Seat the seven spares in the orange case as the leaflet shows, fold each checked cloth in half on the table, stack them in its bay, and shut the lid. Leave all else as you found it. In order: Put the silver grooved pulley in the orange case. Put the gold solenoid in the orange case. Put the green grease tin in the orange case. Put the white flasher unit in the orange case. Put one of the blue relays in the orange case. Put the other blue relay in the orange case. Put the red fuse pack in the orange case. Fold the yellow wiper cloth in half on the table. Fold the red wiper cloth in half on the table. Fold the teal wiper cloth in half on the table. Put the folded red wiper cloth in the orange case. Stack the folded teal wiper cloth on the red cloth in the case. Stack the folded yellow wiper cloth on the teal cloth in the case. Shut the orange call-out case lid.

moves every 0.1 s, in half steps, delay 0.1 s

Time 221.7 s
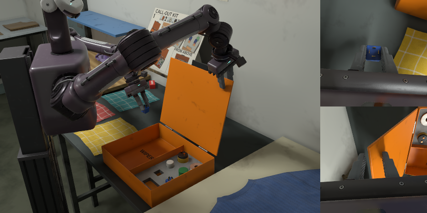C527 R552631549517593534425534443032e482572476 L470694630536588468433501426027e376617677

L494476430511532509500
L495476430509532508500
L497476427509530508500
L500480424509526508500e611484503
L509486421506518504500e614480494
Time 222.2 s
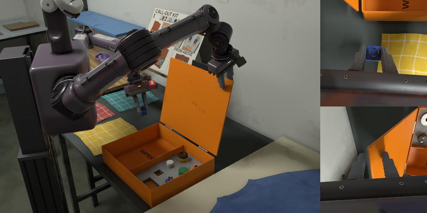C527 R552631549517593534425534443032e482572476 L469688611519593468414500449027e397615681

L519492418501504502500
L525496411497496499500
L529498410495494497500
L529500410496492499500
L526502409497492499500e604494452
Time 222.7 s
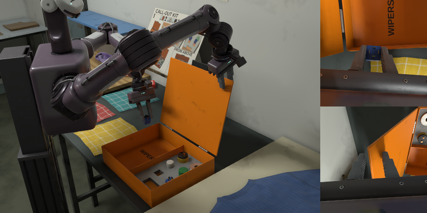C527 R552631549516593534425534443032e481571476 L475686588518593468413499451027e427612676

L522504408494492496500e590496449
L513508407489494491500
L506510405484494489500
L502512406481494487500
L503514408481494487500
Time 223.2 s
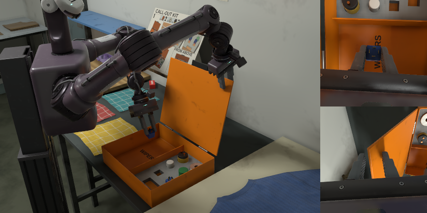C527 R552631548517593534425534443032e481572476 L479689562525588461417499445027e450614663

L504516410483494487500
L507516415485494488500
L512516422486496490500
L512514435489498491500e524528458
L510510454491498492500
